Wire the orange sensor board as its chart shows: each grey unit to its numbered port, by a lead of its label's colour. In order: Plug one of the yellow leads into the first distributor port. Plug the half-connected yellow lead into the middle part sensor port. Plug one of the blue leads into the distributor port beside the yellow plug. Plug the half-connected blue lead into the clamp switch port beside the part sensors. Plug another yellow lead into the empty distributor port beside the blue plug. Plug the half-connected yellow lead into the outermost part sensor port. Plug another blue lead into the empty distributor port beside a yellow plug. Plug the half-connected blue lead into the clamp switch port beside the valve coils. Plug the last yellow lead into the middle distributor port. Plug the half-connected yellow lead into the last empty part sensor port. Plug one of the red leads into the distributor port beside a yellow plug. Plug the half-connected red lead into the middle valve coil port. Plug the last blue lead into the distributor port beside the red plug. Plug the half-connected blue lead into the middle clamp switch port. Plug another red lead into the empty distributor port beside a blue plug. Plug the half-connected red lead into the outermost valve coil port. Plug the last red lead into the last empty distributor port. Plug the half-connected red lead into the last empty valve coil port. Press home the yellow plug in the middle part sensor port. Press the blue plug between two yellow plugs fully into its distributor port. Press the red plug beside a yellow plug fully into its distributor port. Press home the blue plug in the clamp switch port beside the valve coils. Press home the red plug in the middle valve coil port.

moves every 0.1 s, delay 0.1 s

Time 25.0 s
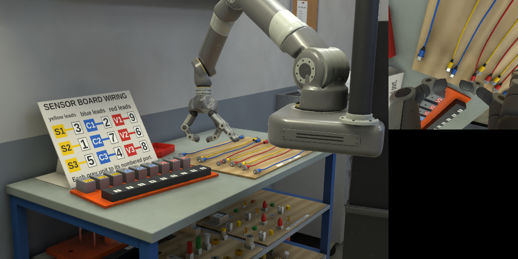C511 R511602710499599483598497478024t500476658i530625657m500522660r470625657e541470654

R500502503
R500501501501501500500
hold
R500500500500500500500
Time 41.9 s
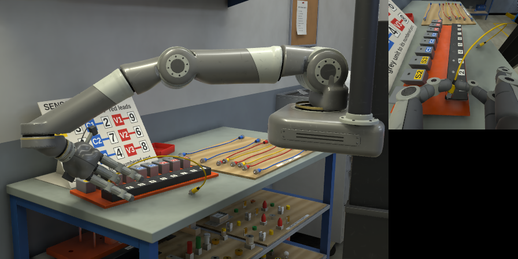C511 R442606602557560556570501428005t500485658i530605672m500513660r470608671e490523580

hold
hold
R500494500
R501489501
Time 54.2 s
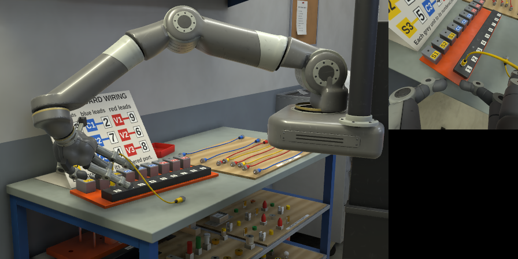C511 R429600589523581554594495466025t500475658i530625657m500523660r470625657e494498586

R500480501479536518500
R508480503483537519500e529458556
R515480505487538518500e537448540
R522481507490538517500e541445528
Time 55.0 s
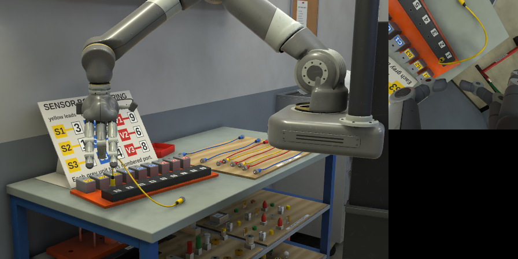C511 R439585592497600501510501401025t500475658i530625657m500523660r470625657e519462618

R538484514501538509500
R537484514503538508500
R536484513504538507500
R536484513505538507500
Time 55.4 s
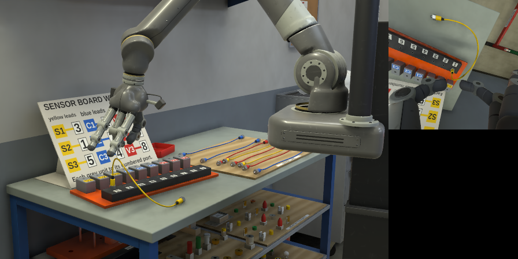C511 R455578598484598508453500412025t500475658i530625657m500523660r470625657e538444610

R537485513507538506500
R537487514508538504500
R539492514507538503500
R541502515506537501500
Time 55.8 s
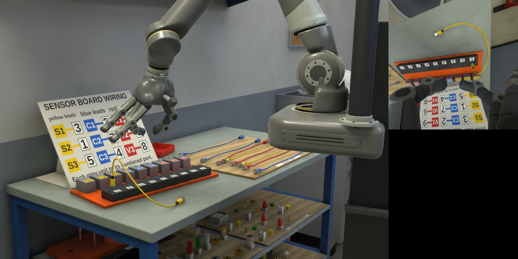C511 R471571604485595526412499452025t500475658i530625657m500523660r470625657e551435596

R541516514503532500500
R536531512499524500500
R529541509496514500500
R523546506493506500500
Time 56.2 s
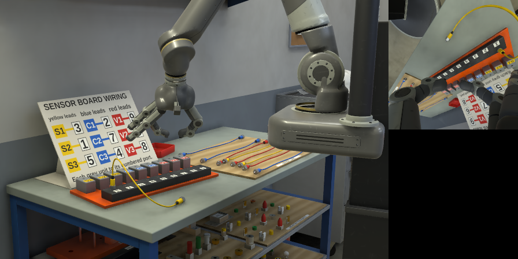C511 R489577610497594534400498498025t500475658i530625657m500523660r470625657e552435594

R519547504491501501500
R515544503491499501500e475515517
R511535501493498501500e478514515
R507523501495498501500e486510508
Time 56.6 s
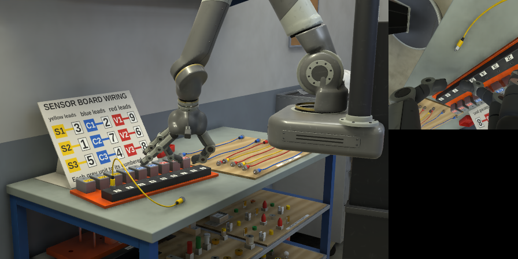C511 R497598612498597523400497503025t500475658i530625657m500523660r470625657e541441600

R504512500497499501500e492505503
R503506500
R502503501499500500500
hold
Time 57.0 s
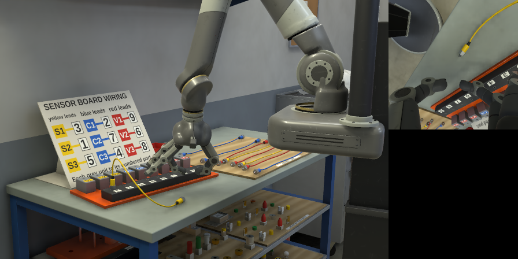C511 R500605612497598518400496502025t500475658i530625657m500523660r470625657e536444602

R500501500
hold
hold
hold
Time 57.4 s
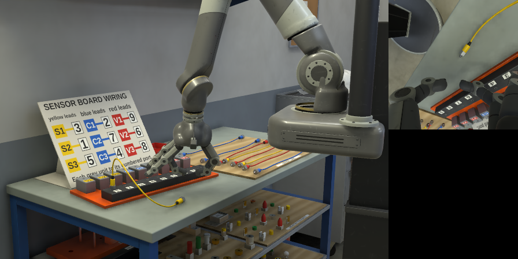C511 R500605612497598517400497502025t500475658i530625657m500523660r470625657e536444602

R502498493506503500500
R503496485513506499500e492501465
R500495476518507499500e487506464
R495496472518506499500e483510466
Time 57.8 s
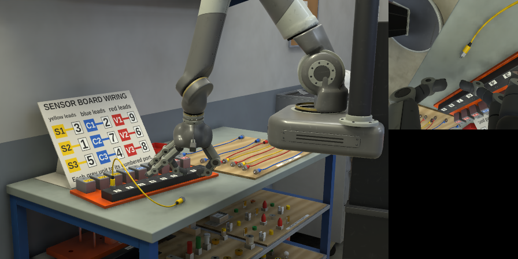C511 R501604609499597526400497506025t500475658i530625657m500523660r470625657e534444595

R488500475508499500500e487509480
R481503480497493501500
R484504489493492500500
R489503496493494500500
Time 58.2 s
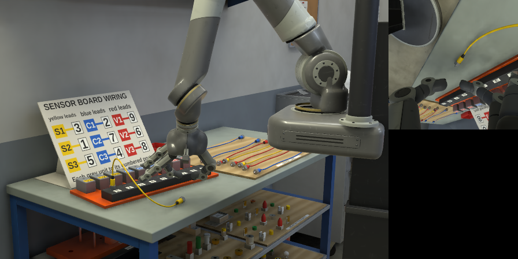C511 R496604599498593537400496505025t500475658i530625657m500523660r470625657e529447587

R493502498495496501500
R496501499496497501500
R498501500
R499500501
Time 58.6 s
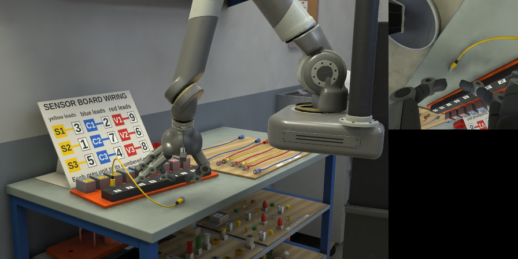C511 R492605597496595530400496499025t500475658i530625657m500523660r470625657e529447590

hold
hold
hold
hold
R500504499501505501500
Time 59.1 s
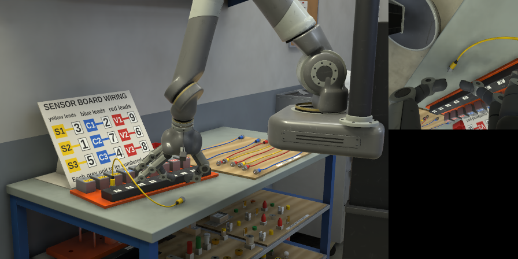C511 R492605598495596529400496498025t500475658i530625657m500523660r470625657e529447591

R499508498502511502500
R498512498504517503500
R498515497505522504500
R499517497506522504500
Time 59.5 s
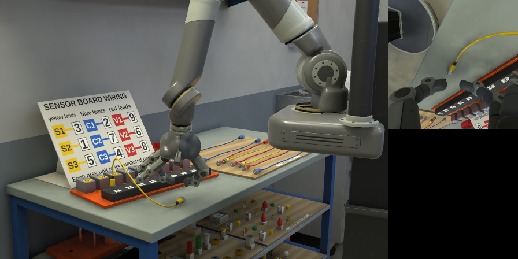C511 R491608597498594533401493514025t500475658i530625657m500523660r470625657e525451588

R499518497505520504500
R499519498503512503500
R500518499502505501500
R503514499
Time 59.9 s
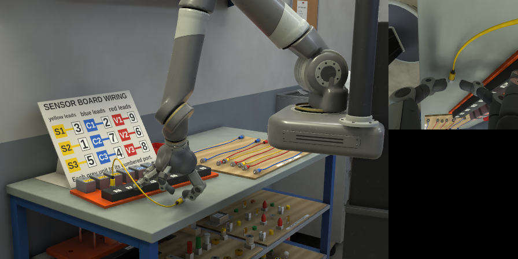C511 R491616596503592539410486540025t500475658i530625657m500523660r470625657e517459581

R504509498i500499501
R505507499i500499500
R506504498
R506503497i500502498
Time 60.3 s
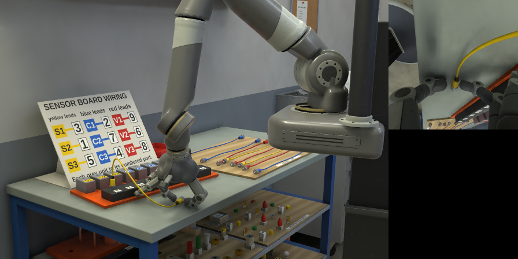C511 R492621596503592540410485541024t500475657i530624658m500523660r470625657e514462578

R506504497
Rt500498502
Rt500496503
hold
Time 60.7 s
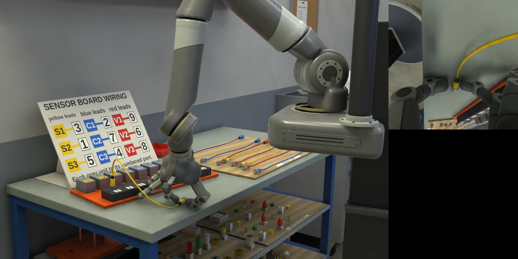C511 R494622595503592540410485541021t500479655i530623659m500523660r470625657e514463577

Rt500494504
Rt500499503i500501498m500496500
Rt500501502m500495500
Rt500502502
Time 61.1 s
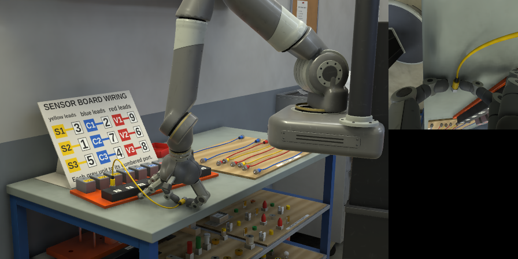C511 R494622595504592540410486541019t500479656i530622660m500521660r470625657e514462577

Rt500502502m500495500
Rm500495500
Rt500501502m500495500
Rt500502502m500495500
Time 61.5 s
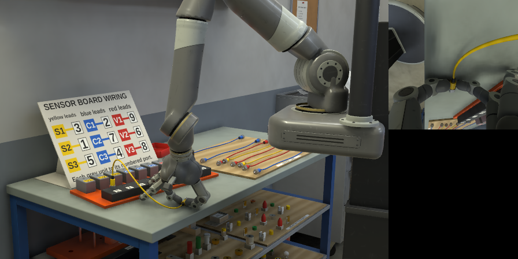C511 R495622594504592540410486541010t500482656i530619662m500515660r470625657e514462577

Rt500499501m500498499
Rt500502499i500503498m500493496r500495504
Rt500505497i500499501m500488492r500493506
Rt500507497i500495504m500487492r500492506
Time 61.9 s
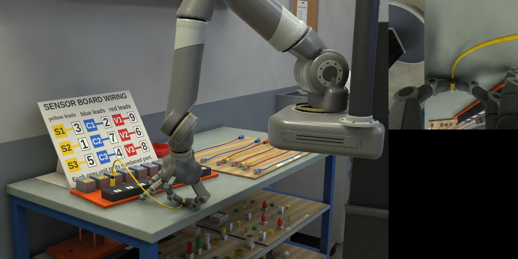C511 R495622594504592540410486541007t500482656i530620661m500513659r470622659e514462577

R500499500t500508497i500491507m500486493r500492506
R499496500i500492506r500492506
R500490501t500507497i500494505m500488494r500492505
R500485501t500504498i500495503m500493496r500492505
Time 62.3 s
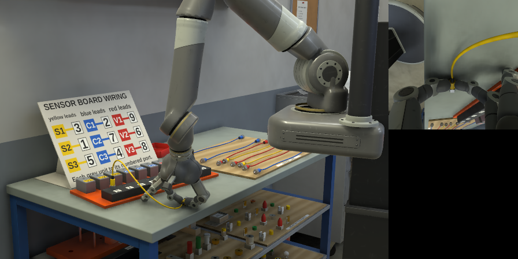C511 R495621594504592540410486541007t500483657i530612668m500513660r470612666e514462577

R500482500m500494497r500492505
R500481500r500492505
R501485500r500492504
R500490500r500492504
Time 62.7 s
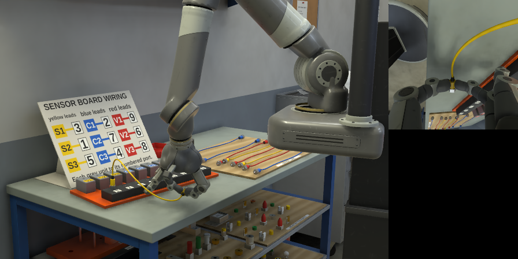C511 R495613594503592540410485541007t500483657i530602674m500513660r470603672e520456579

R500495500r500493503
R500498500
hold
hold
R500492502498501500500
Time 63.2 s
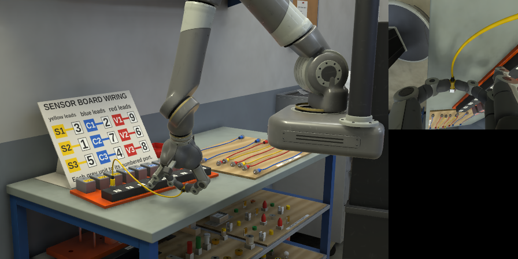C511 R495611594503592540410485541007t500483657i530602674m500513660r470595676e522454580

R500481504496502499500
R501469506494504499500
R502460509493505499500
R500454511490506500500t500505497m500492496
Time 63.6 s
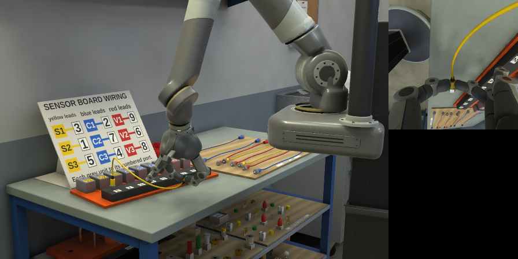C511 R495603596505594535411488545007t500483657i530602674m500513660r470595676e528448586

R497451512487507501500t500507497m500490495e550473522
R491455514483508504500t500507496m500489494e548478515
R485462515480508507500t500508495m500487493e540484512
R480470516480507509500t500509495e530490512
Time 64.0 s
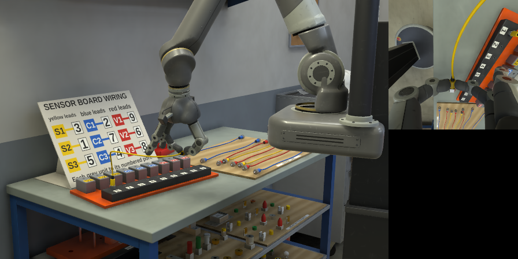C511 R493583600504599516416495555007t500483657i530602674m500513660r470595676e549436595

R477479515480506512500t500510495m500485493e518496516
R475486514479505513500
R474490514480505514500
R472495514480505516500
